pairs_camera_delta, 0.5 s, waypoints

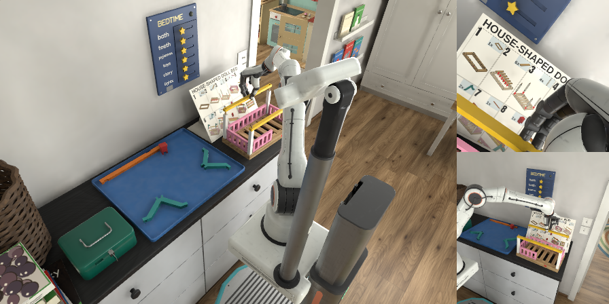R 106 -298 1628, -4 71 70, -70 -52 49, 12, tips 22 50 176, 34 83 178, 9 83 178, -14 61 80, -31 59 72. Base. Camera 1086, 2 -75 -67

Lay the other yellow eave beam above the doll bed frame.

position x=+0 y=+5 z=+4 rotation rx=-0.6 ry=-0.3 rz=+0.4 grip=-11 thumb thumb_x=+3 thumb_y=+30 thumb_z=-11 index index_x=-3 index_y=-16 index_z=-6 middle middle_x=-1 middle_y=-14 middle_z=-7 ring ring_x=-1 ring_y=+0 ring_z=-1 little little_x=+1 little_y=+0 little_z=+0 | base forward=+0 left=+0 turn_left=+0.0
